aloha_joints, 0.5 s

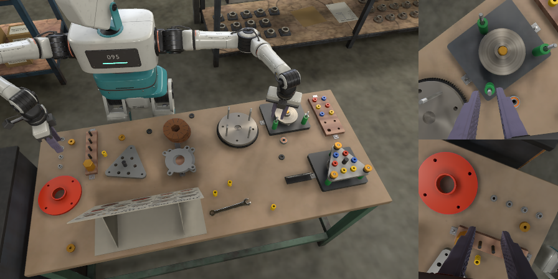R joints 124 48 -115 107 -69 85 -57, 434 -231 162, 0 0 -100, -94 -34 0, 44. L joints 133 88 -124 71 -97 106 -39, 319 671 122, -14 5 -99, 36 93 0, 29. Torso joints 296. Base. Camera 1089 319 1157, -54 4 -84, 7 100 0
[2.322, 1.534, -2.165, 1.243, -1.693, 1.844, -0.687, 0.22, 2.163, 0.837, -2.001, 1.863, -1.196, 1.489, -0.989, 0.35, 0.296, 0.000, 0.000, 0.000]

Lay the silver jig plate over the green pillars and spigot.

[2.326, 1.528, -2.076, 1.543, -1.587, 1.938, -0.304, 0.22, 2.292, 1.157, -2.050, 2.113, -1.237, 1.597, -1.022, 0.35, 0.296, 0.000, 0.000, 0.000]
